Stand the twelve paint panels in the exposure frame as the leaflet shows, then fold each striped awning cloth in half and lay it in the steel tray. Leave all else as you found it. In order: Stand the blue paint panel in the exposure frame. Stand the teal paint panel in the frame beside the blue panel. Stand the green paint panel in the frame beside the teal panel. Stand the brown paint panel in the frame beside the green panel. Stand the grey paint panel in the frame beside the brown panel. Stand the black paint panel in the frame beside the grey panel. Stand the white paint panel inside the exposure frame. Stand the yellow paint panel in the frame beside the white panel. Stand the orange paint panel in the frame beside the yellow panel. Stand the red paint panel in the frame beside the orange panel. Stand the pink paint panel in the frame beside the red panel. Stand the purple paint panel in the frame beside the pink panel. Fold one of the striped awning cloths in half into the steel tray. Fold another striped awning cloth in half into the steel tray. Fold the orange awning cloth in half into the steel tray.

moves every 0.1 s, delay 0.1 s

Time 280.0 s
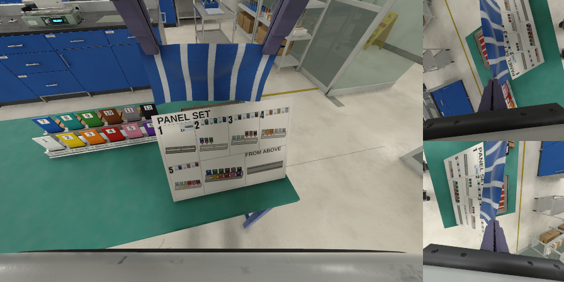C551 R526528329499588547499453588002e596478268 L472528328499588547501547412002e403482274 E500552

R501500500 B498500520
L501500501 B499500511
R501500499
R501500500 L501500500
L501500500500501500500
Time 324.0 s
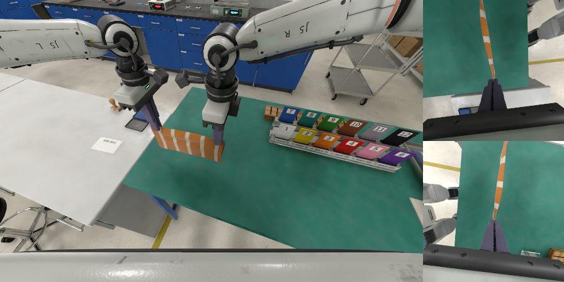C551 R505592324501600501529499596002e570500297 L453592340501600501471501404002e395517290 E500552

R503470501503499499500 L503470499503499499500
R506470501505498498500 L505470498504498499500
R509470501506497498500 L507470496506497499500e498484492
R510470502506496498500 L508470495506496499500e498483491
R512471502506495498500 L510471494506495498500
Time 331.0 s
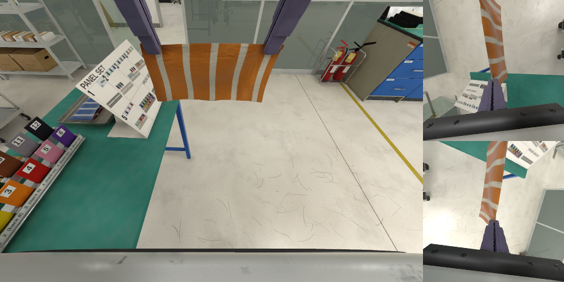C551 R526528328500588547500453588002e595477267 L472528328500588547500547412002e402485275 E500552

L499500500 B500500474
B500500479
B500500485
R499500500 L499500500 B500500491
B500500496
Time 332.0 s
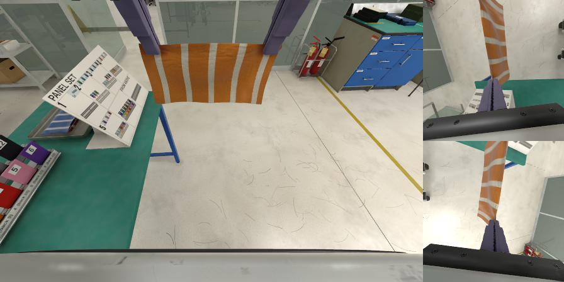C551 R526528328500588547500453588002e595477268 L472528328500588547500547412002e402485276 E500552

B538500500
B544500501
B549500501
B554500501
B559500501
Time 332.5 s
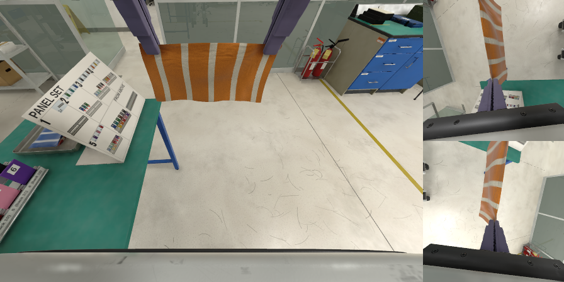C551 R526528328500588547500453588002e595477268 L472528328500588547500547412002e402485276 E500552

B563500501
B566500501
B568500502
B570500502
B571500501
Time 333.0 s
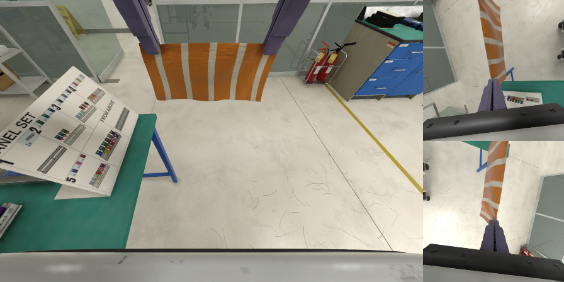C551 R526528328500588547500453588002e595477268 L472528328500588547500547412002e402485275 E500552

B571500501
B569500501
B568500501
B566501501
B563501502
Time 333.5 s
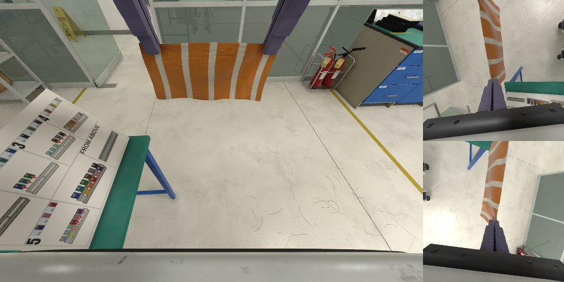C551 R526528328500588547500453588002e595477268 L472528328500588547500547412002e402485275 E500552

B559500502
B555500501
B550500500
B545500501
B539500501
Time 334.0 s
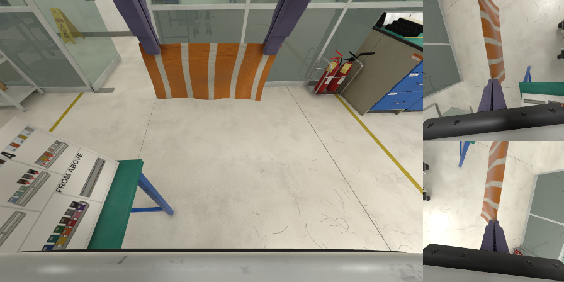C551 R526528328500588547500453588002e595477267 L472528328500588547500547412002e402485275 E500552

B532500501
B525500500
B518500500
B511500500
hold
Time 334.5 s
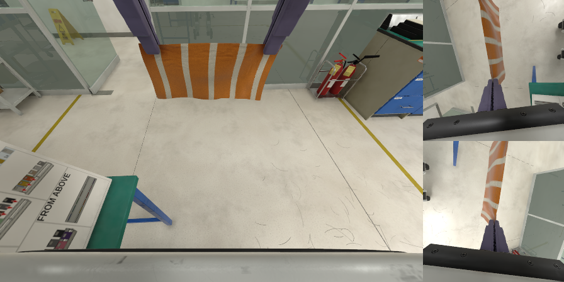C551 R526528328500588547500453588002e595477267 L472528328500588547500547412002e402485275 E500552

hold
hold
hold
hold
hold
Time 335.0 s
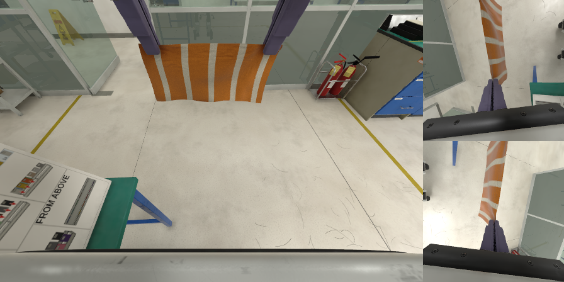C551 R526528328500588547500453588002e595477268 L472528328500588547500547412002e402485275 E500552

hold
hold
hold
hold
hold
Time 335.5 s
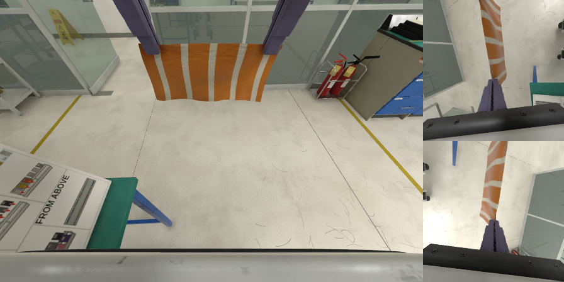C551 R526528328500588547500453588002e595477268 L472528328500588547500547412002e402485275 E500552

hold
hold
hold
hold
hold
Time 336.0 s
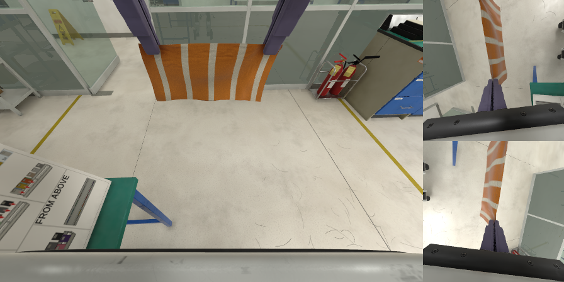C551 R526528328500588547500453588002e595477268 L472528328500588547500547412002e402485275 E500552

hold
hold
hold
hold
hold
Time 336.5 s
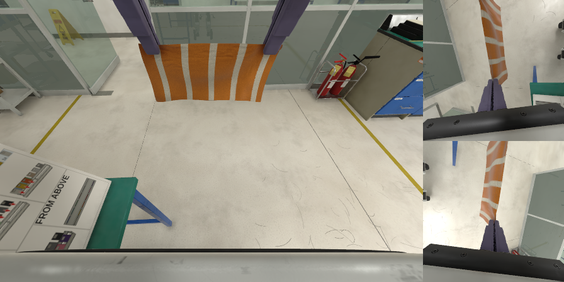C551 R526528328500588547500453588002e595477268 L472528328500588547500547412002e402485275 E500552

hold
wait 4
B501500500
B501500503
B502500508
B503500515
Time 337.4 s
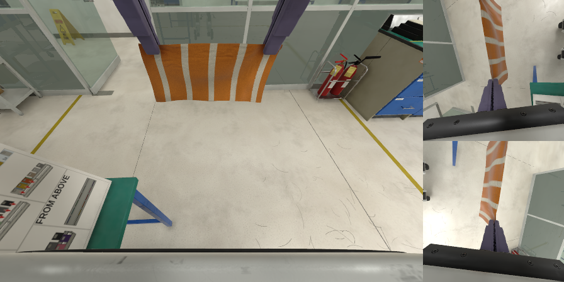C551 R526528328500588547500453588002e595477267 L472528328500588547500547412002e402485276 E500552

B505500523
B506500530
R499500501 B507500536
L499500500 B508500542
B509501548
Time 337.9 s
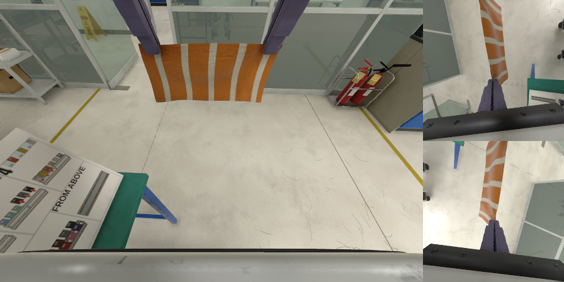C551 R526528329500588547500453588002e596477266 L472528328500588547500547412002e403485276 E500552

L499500500 B511501553
R499500500 B512501558
B513501564
B513501568
L499500500500499500500 B514500572
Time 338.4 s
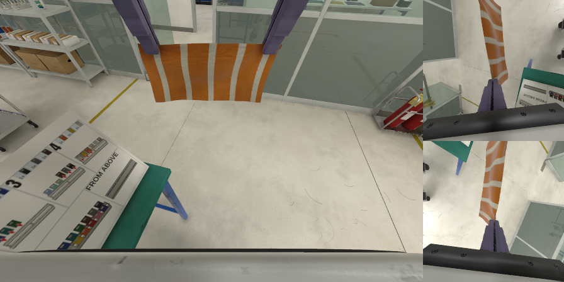C551 R526528328500588547500453588002e596477264 L472528328500588547500547412002e403485277 E500552

R499500500500499500500 B515501575
B516501578
L499500500 B516501580
B516501581
B516502582
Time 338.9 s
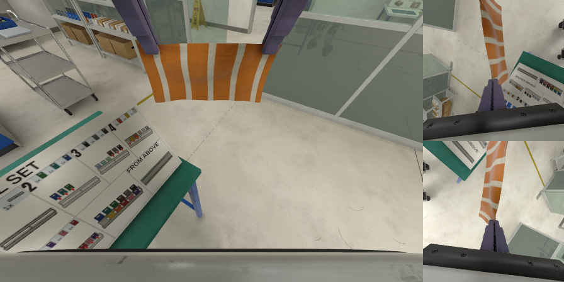C551 R526528329500588547500453588002e596477264 L472528328500588547501547412002e404485277 E500552

B516501583
B517501583
B517501582
B516501581
B515501579
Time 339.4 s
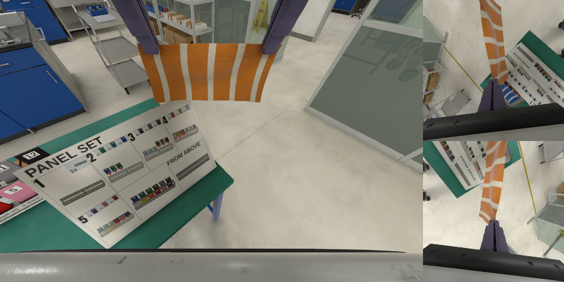C551 R526528329500588547500453588002e596477264 L472528328500588547501547412002e404485277 E500552

B515501576
B515501573
B514501570
B513501566
B512501561
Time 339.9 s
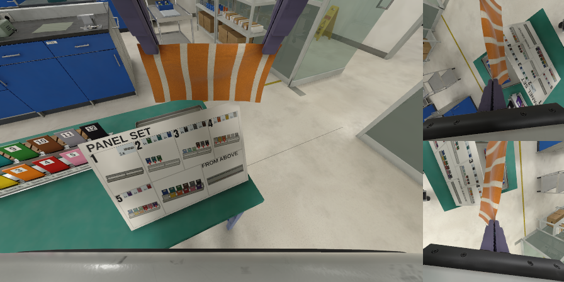C551 R526528329500588547500453588002e596477264 L472528328500588547501547412002e403485277 E500552

B511501556
R501500500 L501500500 B510501550
B509500544
R501500499 B508500538
B506500533
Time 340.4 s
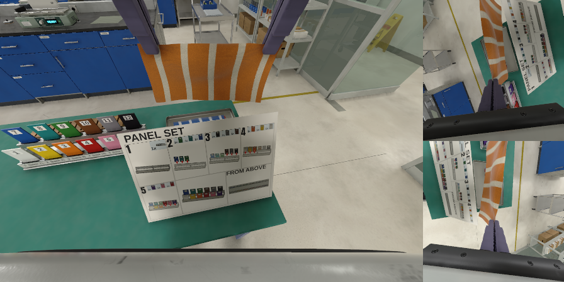C551 R526528329500588547500453588002e596477266 L472528328500588547501547412002e403485276 E500552

B505500526
B504500519
L501500500 B503500512
R501500500
L501500500
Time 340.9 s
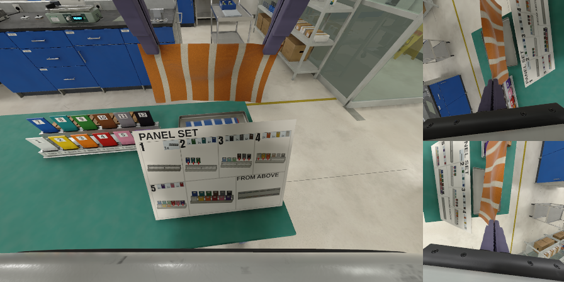C551 R526528328500588547500453588002e595477267 L472528328500588547501547412002e402485275 E500552

hold
hold
hold
hold
hold
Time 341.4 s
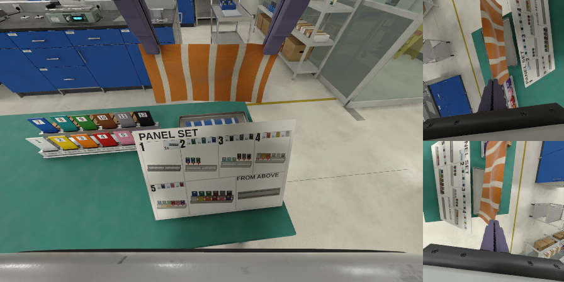C551 R526528328500588547500453588002e595477268 L472528328500588547501547412002e402485275 E500552

hold
hold
hold
hold
hold
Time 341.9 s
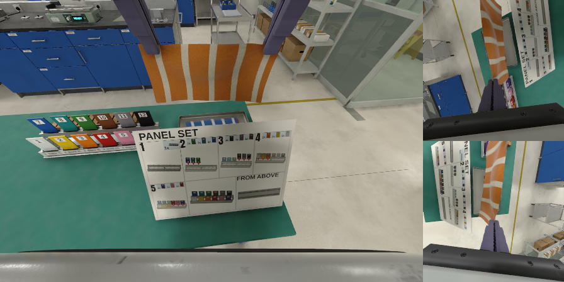C551 R526528328500588547500453588002e595477268 L472528328500588547501547412002e402485275 E500552

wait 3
R502500505 L502500504
R505500512500499500500 L505500510500499500500
R508501518500498500500 L508501515500498500500
R510501523500498500500 L510501519500498500500
R510501526500498500500 L510501522500498500500
